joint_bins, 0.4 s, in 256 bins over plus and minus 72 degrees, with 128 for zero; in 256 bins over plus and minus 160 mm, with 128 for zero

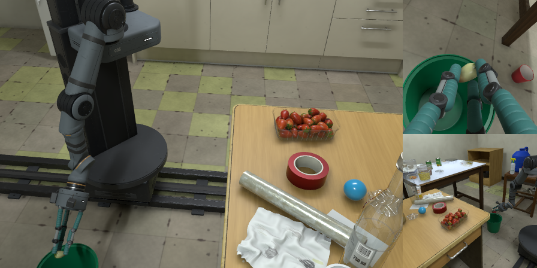R joints 28 51 137 42 -8 -61 128, 370 -470 328, 45 -65 -61, 2 -68 74, 26. Torso joints 598. Base. Camera 1199 -597 1386, -57 53 -63, 68 73 0

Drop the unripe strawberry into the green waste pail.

127 129 127 129 128 128 128 132 128 128 128 128
